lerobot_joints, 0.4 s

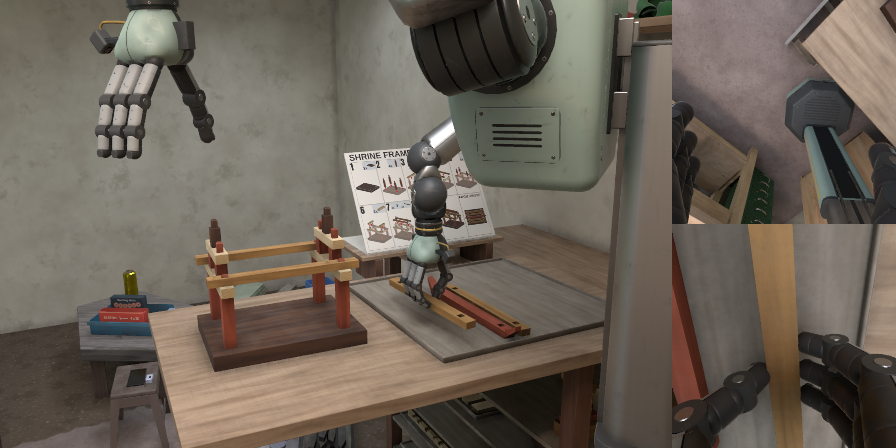R joints 64 71 -105 116 -56 -24 75, 338 -355 62, 0 0 -100, 59 81 0, 19, tips 0 -19 144, 23 18 146, 0 17 147, -23 17 146. L joints -15 138 28 121 -67 41 -121, 429 315 486, 0 0 -100, 0 -100 0, 126, tips 0 76 145, 23 -74 147, 0 -74 147, -23 -74 147. Torso joints 927. Base. Camera -117 880 559, 47 -85 -24, -88 -48 -3
{"right_j1.pos": 64.3, "right_j2.pos": 70.5, "right_j3.pos": -105.5, "right_j4.pos": 115.9, "right_j5.pos": -56.2, "right_j6.pos": -24.4, "right_j7.pos": 75.3, "right_grip.pos": 15, "right_thumb_x.pos": 0.0, "right_thumb_y.pos": -18.9, "right_thumb_z.pos": 144.2, "right_index_x.pos": 23.0, "right_index_y.pos": 17.6, "right_index_z.pos": 146.3, "right_middle_x.pos": 0.0, "right_middle_y.pos": 17.3, "right_middle_z.pos": 146.9, "right_ring_x.pos": -23.0, "right_ring_y.pos": 17.5, "right_ring_z.pos": 146.3, "left_j1.pos": -15.0, "left_j2.pos": 137.6, "left_j3.pos": 28.2, "left_j4.pos": 121.2, "left_j5.pos": -66.6, "left_j6.pos": 40.7, "left_j7.pos": -121.4, "left_grip.pos": 100, "left_thumb_x.pos": 0.0, "left_thumb_y.pos": 75.7, "left_thumb_z.pos": 144.9, "left_index_x.pos": 23.0, "left_index_y.pos": -74.1, "left_index_z.pos": 146.5, "left_middle_x.pos": 0.0, "left_middle_y.pos": -74.1, "left_middle_z.pos": 146.5, "left_ring_x.pos": -23.0, "left_ring_y.pos": -74.1, "left_ring_z.pos": 146.5, "t1.pos": 927.0, "forward.pos": 0.0, "left.pos": 0.0, "turn_left.pos": 0.0}

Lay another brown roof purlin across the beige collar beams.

{"right_j1.pos": 73.8, "right_j2.pos": 72.2, "right_j3.pos": -100.4, "right_j4.pos": 116.2, "right_j5.pos": -68.8, "right_j6.pos": -15.7, "right_j7.pos": 65.9, "right_grip.pos": 3, "right_thumb_x.pos": 0.0, "right_thumb_y.pos": -1.6, "right_thumb_z.pos": 136.9, "right_index_x.pos": 23.0, "right_index_y.pos": 9.1, "right_index_z.pos": 143.4, "right_middle_x.pos": 0.0, "right_middle_y.pos": 6.4, "right_middle_z.pos": 143.5, "right_ring_x.pos": -23.0, "right_ring_y.pos": 9.0, "right_ring_z.pos": 143.4, "left_j1.pos": -15.1, "left_j2.pos": 137.6, "left_j3.pos": 28.2, "left_j4.pos": 121.2, "left_j5.pos": -66.5, "left_j6.pos": 40.6, "left_j7.pos": -121.4, "left_grip.pos": 100, "left_thumb_x.pos": 0.0, "left_thumb_y.pos": 75.8, "left_thumb_z.pos": 144.9, "left_index_x.pos": 23.0, "left_index_y.pos": -74.1, "left_index_z.pos": 146.5, "left_middle_x.pos": 0.0, "left_middle_y.pos": -74.1, "left_middle_z.pos": 146.5, "left_ring_x.pos": -23.0, "left_ring_y.pos": -74.1, "left_ring_z.pos": 146.5, "t1.pos": 927.6, "forward.pos": -0.2, "left.pos": 0.1, "turn_left.pos": 0.0}
